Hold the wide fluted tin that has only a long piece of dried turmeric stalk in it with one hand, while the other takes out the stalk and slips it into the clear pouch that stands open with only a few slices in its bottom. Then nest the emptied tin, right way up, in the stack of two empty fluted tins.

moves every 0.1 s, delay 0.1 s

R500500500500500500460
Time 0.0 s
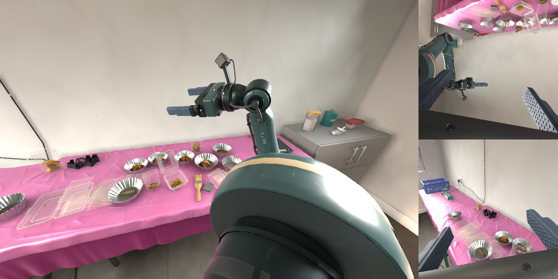C529 R478527358409514539536477591110e554589340 L421555256550528582417489554110e412601173

R498503503498500500460
R494507508495501500460
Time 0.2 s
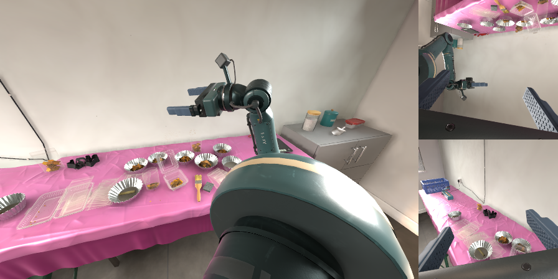C529 R477527358409514539536478591104e554589340 L421555256550527582417489554110e412601173

R487516514489503500460
R479528519483504499460
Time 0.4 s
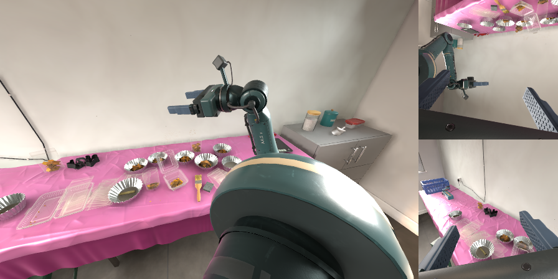C529 R476529360409516539537483591086e554589340 L421555256550527582417489554110e412601173

R470540523478505499460
R464548525474507499460
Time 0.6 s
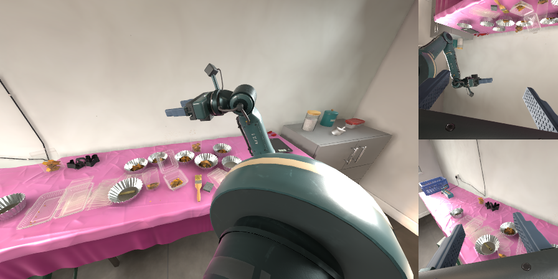C529 R470537365411523539539497592068e554590340 L421555256550527582417489554110e412601173

R463555517473508499461
R466560503473509499500
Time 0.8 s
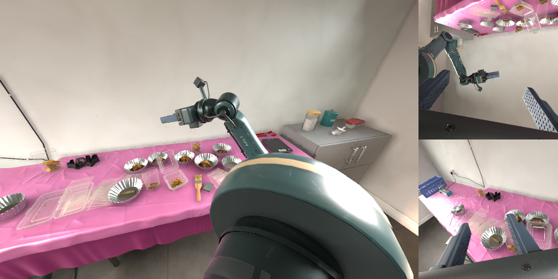C529 R462548370413531538544515588050e554590340 L421555256550528582416489554110e412601173

R470561492472511499500
R472559487472512499500
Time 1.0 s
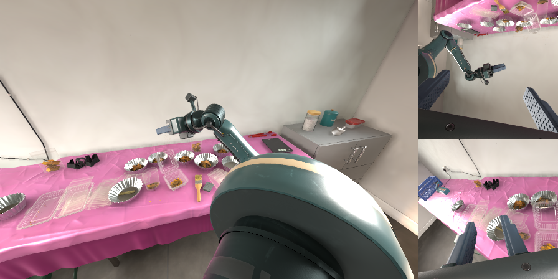C529 R454561370416540537550533580032e552592339 L421555256550528582416489554110e412601172

R474556490474513499500
R474554495475514498500
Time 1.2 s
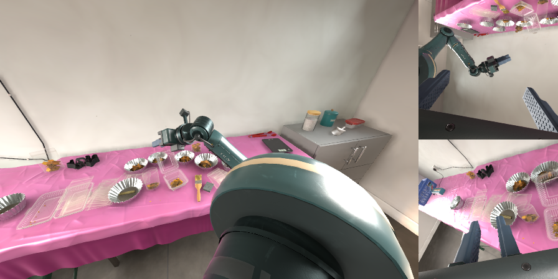C529 R448574367420548535557548566024e548596337 L421555256550528582416489554110e412601173

R472554500475515498500
R471554503475516498500
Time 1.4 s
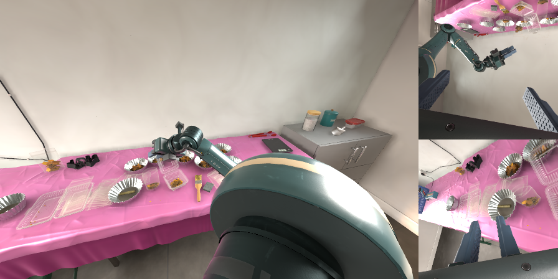C529 R442586366424556533565558549024e543600335 L421555256550528582416489554110e412601173

R470554505476517497500
R470553506477517497500
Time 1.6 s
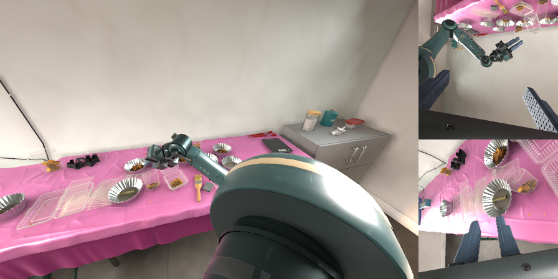C529 R437595367428562531569564534024e535604333 L421555256550528582416489554110e412601173

R471552507479517497500
R472551507481517497500
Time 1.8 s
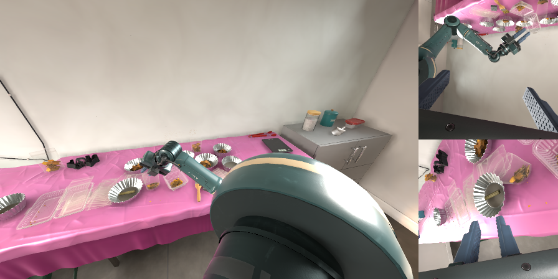C529 R428610369435571528575566508024e527607330 L421555256550528582416489554110e412601173

R475546507485514497500
R479543507488511498500e476500495
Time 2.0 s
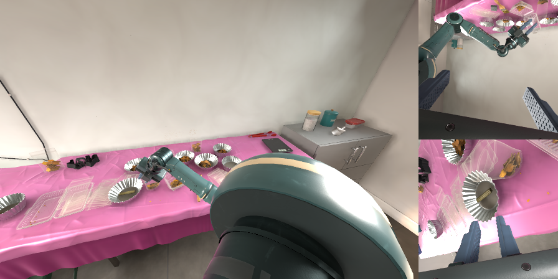C529 R422621370440576525576564490024e518609327 L421555256550528582416489554110e412601172

R483539508491509499500e484497500
R486533508494507499500e488496502
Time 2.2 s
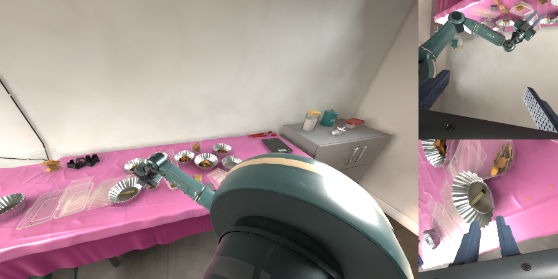C529 R417630372443579523576561478024e513609326 L421555256550528582416489554110e412601173

R490524506497505499500e492496504
R494515504498503500500e496496505
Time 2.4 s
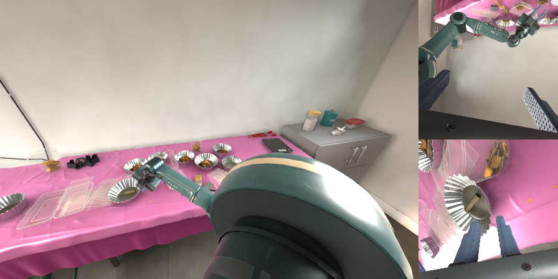C529 R414637373445580522576559472024e510608326 L421555256550528582416489554110e412601172

R498507503e499497503
Re500499501
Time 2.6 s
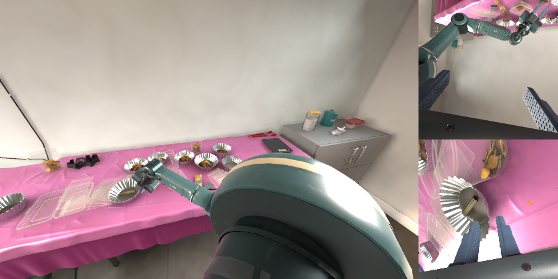C529 R413639374445581522575559470024e509607327 L421555256550528582416489554110e412601173

R500501500500500500500
hold
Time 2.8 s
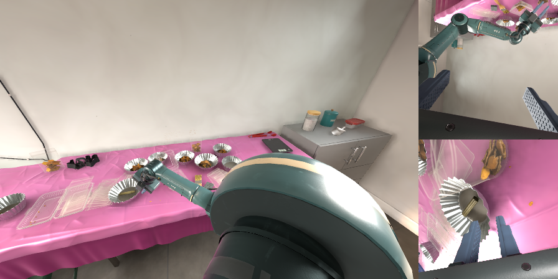C529 R412640374445581522575559470024e509607328 L421555256550528582417489554110e412601172

hold
R498501500
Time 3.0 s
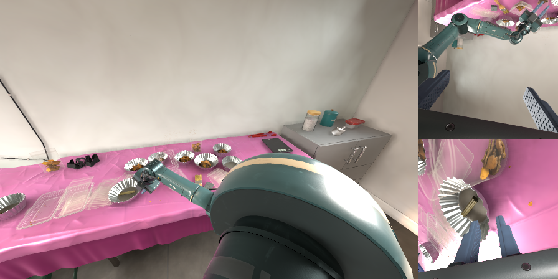C529 R412640374445581522575559470024e509607328 L421555256550528582417489554110e412601173

R495504500
R491509501
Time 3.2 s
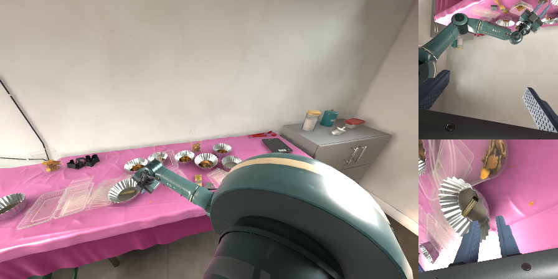C529 R412640374445581522575559470024e508607328 L421555256550528582417489554110e412601173

R486515503e488496501
R484518504e487492505
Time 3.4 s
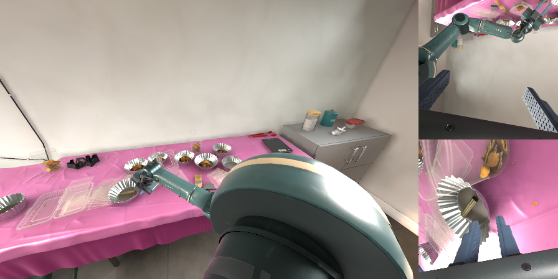C529 R409643374445581522575559470024e507607327 L421555256550528582417489554110e412601173

R486520505e486492504
R488518505e486494501
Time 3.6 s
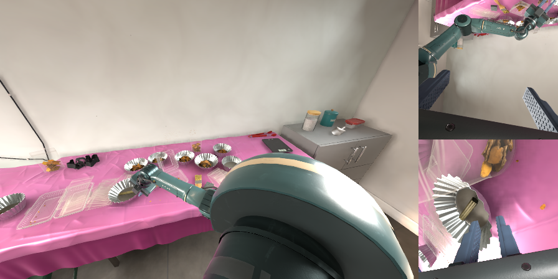C529 R406647375445581522575559470024e503605328 L421555256550528582417489554110e412601173

R490514504
R494509503
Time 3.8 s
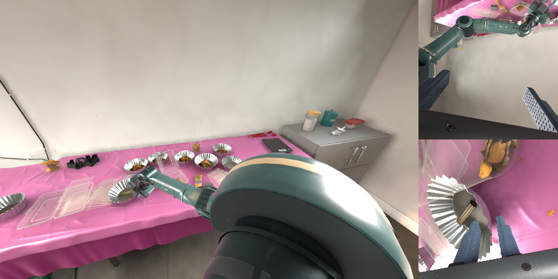C529 R403651376445581521575559470024e500604328 L421555256550528582416489554110e412601173

R497506502
hold
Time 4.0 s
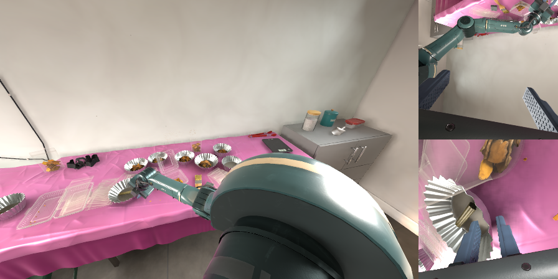C529 R402653376445581522575559470024e498603328 L421555256550528582416489554110e412601173

R499500500
R499500500500500500475
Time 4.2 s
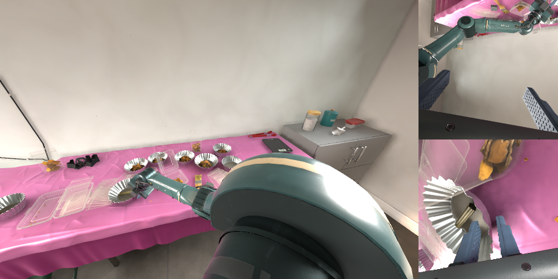C529 R402653377445581522575559470024e497603328 L421555256550528582417489554110e412601173

R500500500
hold
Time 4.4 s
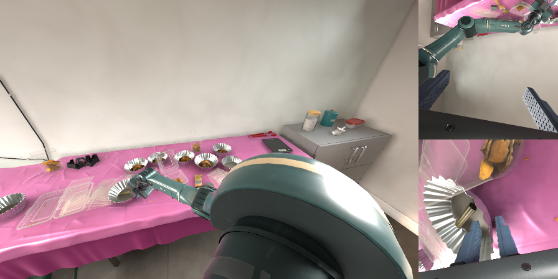C529 R401653377445581522575559470017e497603328 L421555256550528582417489554110e412601173

hold
hold
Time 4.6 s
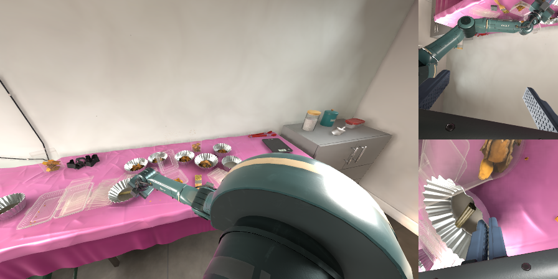C529 R401653376445581522575559470001e497603328 L421555256550528582417489554110e412601173

hold
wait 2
R499494500 L499503506500500503460
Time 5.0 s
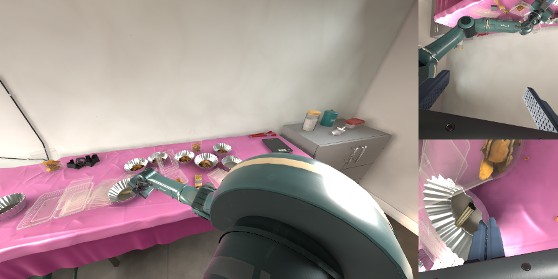C529 R401653376445581522575559470001e497603328 L421555256550528582417489554110e412601173

R498486500 L497506514500501507460
R496472500500499500500 L494511526500502513460
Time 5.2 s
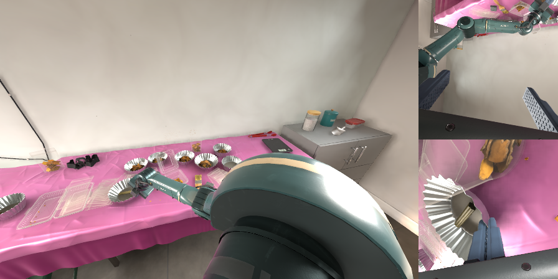C529 R401652376445581522575559470001e497603328 L421555257549528582417488554107e412601173

R496460499500498500500 L491516536499503519460
R497451496500497500500 L489521546499503524460
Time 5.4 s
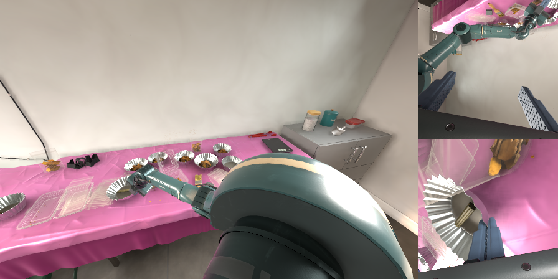C529 R401649376445581521575559470001e498602329 L420556261548531582418483555094e410600177

R501448493500496500500 L487524552499504527460
R510451488500493500500 L486524553498506528460
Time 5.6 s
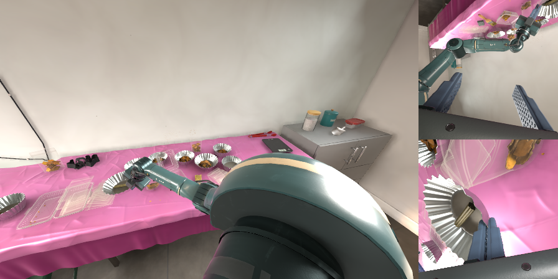C529 R400636376445581520576559472001e498600332 L417562272543541580425467558071e407597183

R519459484499489500500 L486524553497507528465
R529471481499484500500 L486524554496507528500e493481540
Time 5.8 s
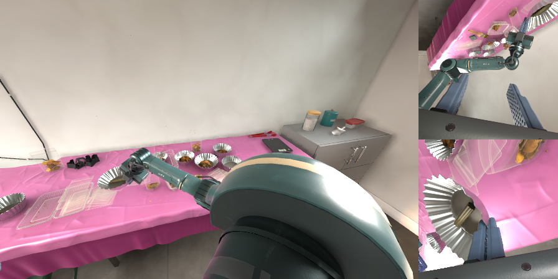C529 R401627374444581519577559475001e500599334 L415566281539548578433456560058e404593191

R535482481499479500500 L485524554496508528500e496479542
R535492483499478500500 L486523553495510527500
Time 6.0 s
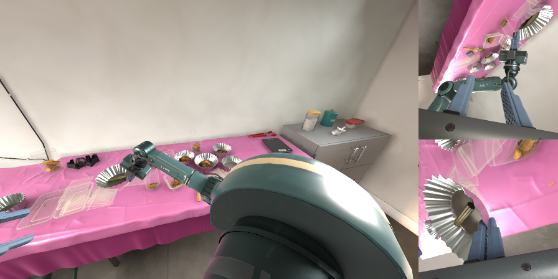C529 R408618369442581511579559485001e506599337 L411573296530560574451443566035e402589200

R531498486499479500500e527501504 L486523552494511526500
R522501491499484500500 L488525548494510523500
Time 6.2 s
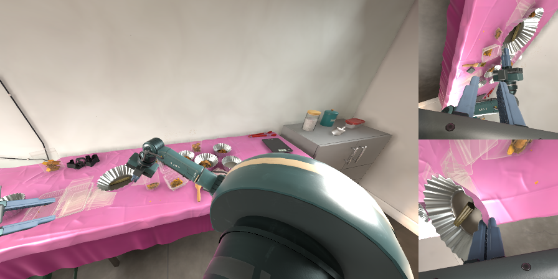C529 R416615365441581501581559499001e514599339 L408578308523568569469437572027e401584209

R513501495500490500500 L490528542495508520500
R506501498500495500500 L493531534496507515500
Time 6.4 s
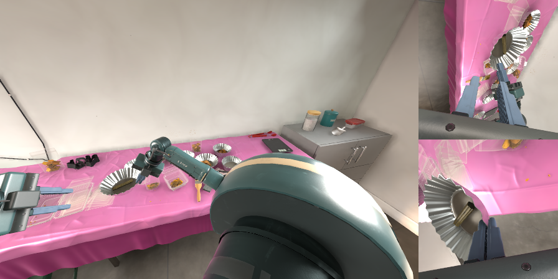C529 R422616363441581494580559509001e518599339 L406583319516575564487437577027e402578218

R502500499 L496533527497505510500
L499533521498503507500
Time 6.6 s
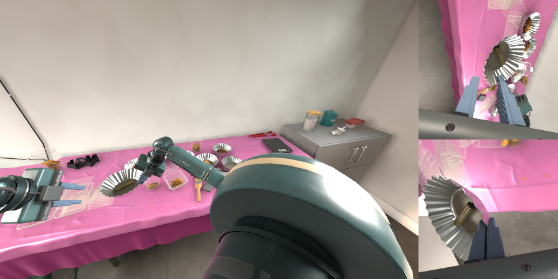C529 R423616362442581491580559513001e520599339 L404590326510579561499439579027e404576224

L501529515499502505500
L500520510500502503500
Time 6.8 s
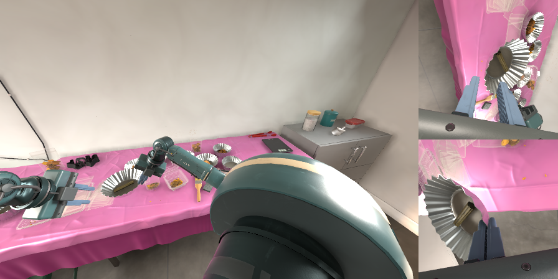C529 R423616362442581491580559513001e520599339 L404597331507580559504440580027e407575227

L500512506500501502500
L500506503
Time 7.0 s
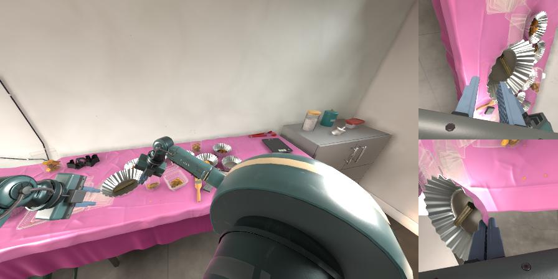C529 R423616362442581491580559513001e520599339 L404602334506581559507441580027e408576229

R500500500
hold
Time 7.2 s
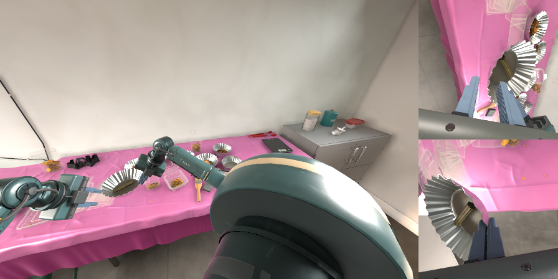C529 R423616362442581491580559512001e520599339 L404604334505581559508441580027e409576229

hold
L502502502
L505504506
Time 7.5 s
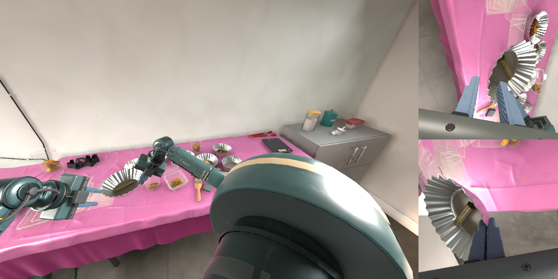C529 R423616362442581491580559512001e520599339 L404604335505581559508441580027e409576230

L507510511
L507515515
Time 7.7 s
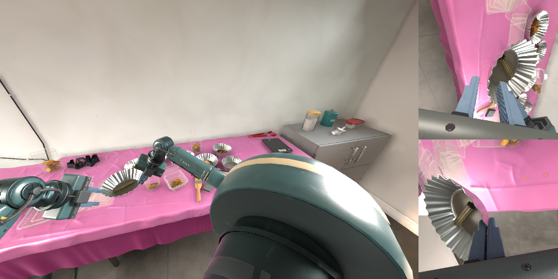C529 R423616362442581491580559512001e520599339 L405605336505581559508441580027e410576231

L505518516
L503519515
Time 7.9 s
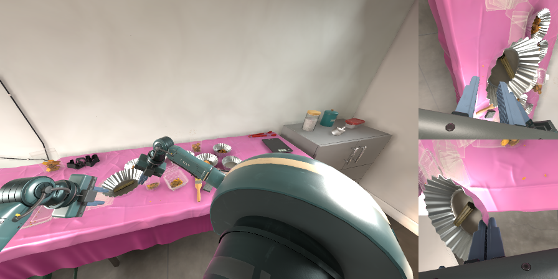C529 R423616362442581491580559512001e520599339 L407608339506581559508441580027e412577233

L502517512
L501512509
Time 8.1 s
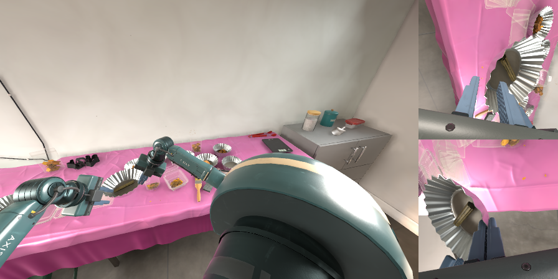C529 R423616362442581491580559512001e520599339 L407612342506581559508441580027e415576236

L501507506
L500504503
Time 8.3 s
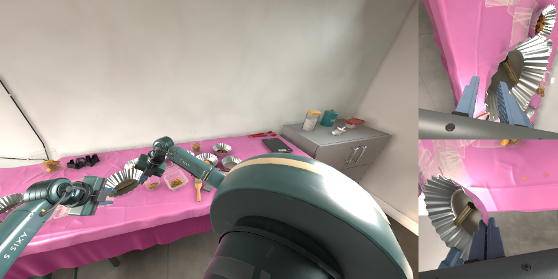C529 R423616362442581491580559512001e520599339 L408615345506581559508441580027e417576238

L500502501
hold
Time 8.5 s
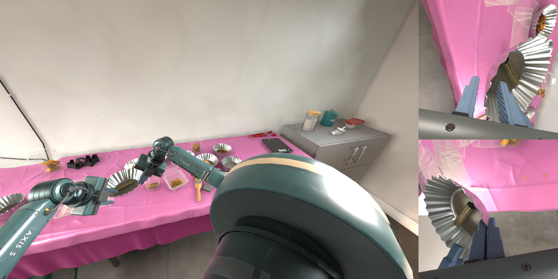C529 R423616362442581491580559512001e520599339 L408616345506581559508441580027e418576239

hold
L500500500500500500472
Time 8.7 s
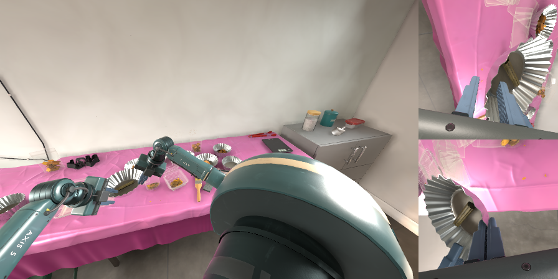C529 R423616362442581491580559512001e520599339 L408616345506581559508441580027e418576239

hold
hold
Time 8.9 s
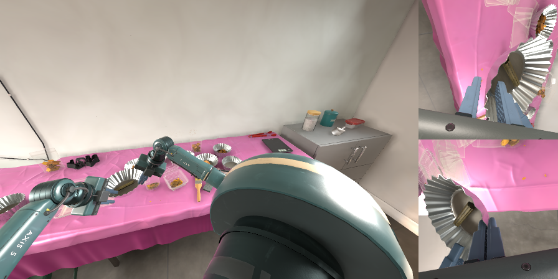C529 R423616362442581491580559512001e520599339 L408617345506581559508441580018e418576239

hold
hold
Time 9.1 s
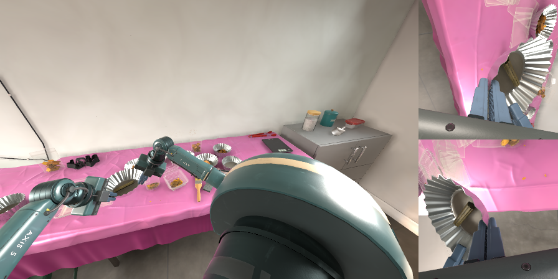C529 R423616362442581491580559512001e520599339 L408617345506581559508441580004e418576239

hold
hold
hold
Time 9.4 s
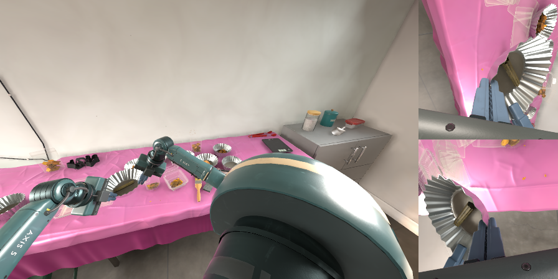C529 R423616362442581491580559513001e520599339 L408617345506581559508441580002e418576239

R500500500500500500515
hold
hold
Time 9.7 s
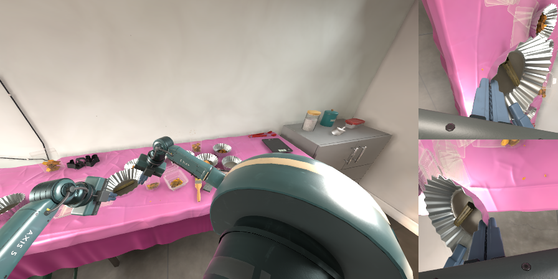C529 R423616362442581491580559513001e519599340 L408617345506581559508441580002e418576239

hold
R502498500500501500510
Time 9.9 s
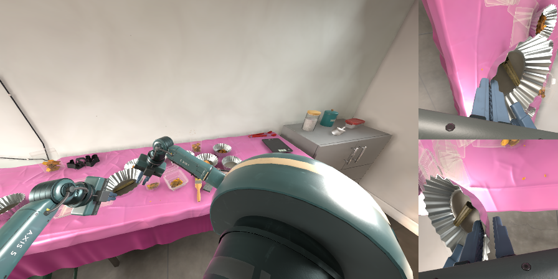C529 R423616362442581491580559513015e519599339 L408616345506581559508441580002e418576239

R504494501
R509488502499501500500
